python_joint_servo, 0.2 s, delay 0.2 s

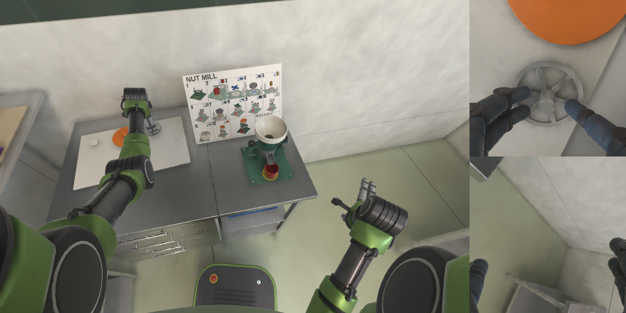R joints 29 -21 141 0 -109 -1, 388 -391 107, 69 -38 -62, 55 -30 78, 126, tips 0 -75 146, 12 74 147, -12 74 147. L joints 18 42 51 -12 -55 -161, 737 452 34, 0 0 -100, 83 55 0, 36, tips 0 27 145, 12 -26 146, -12 -26 147. Torso joints 685. Base. Camera 104 6 778, 54 4 -84, 7 -100 0
right.servo_j([0.512, -0.359, 2.456, 0.002, -1.894, -0.009])
right.gripper.move(0.126)
right.move_thumb(0.000, -0.075, 0.146)
right.move_index(0.012, 0.074, 0.147)
right.move_middle(-0.012, 0.074, 0.147)
left.servo_j([0.311, 0.742, 0.888, -0.216, -0.958, -2.807])
left.gripper.move(0.036)
left.move_thumb(0.000, 0.027, 0.145)
left.move_index(0.012, -0.026, 0.146)
left.move_middle(-0.012, -0.026, 0.147)
torso.move(0.685)
base.move(0.000, 0.000, 0.000)

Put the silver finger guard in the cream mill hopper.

left.servo_j([0.311, 0.741, 0.889, -0.215, -0.958, -2.807])
left.gripper.move(0.025)
left.move_thumb(0.000, 0.020, 0.145)
left.move_index(0.012, -0.020, 0.146)
left.move_middle(-0.012, -0.019, 0.147)
